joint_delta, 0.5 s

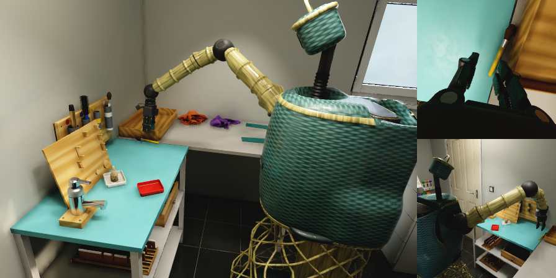R joints 132 41 7 81 -40 -49 7, 809 -582 116, 9 2 -100, -15 -99 -3, 42. Torso joints 623. Base. Camera 380 900 731, 3 -91 -40, -100 -7 7

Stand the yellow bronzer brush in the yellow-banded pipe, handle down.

R474503487468515464498497 B500500500
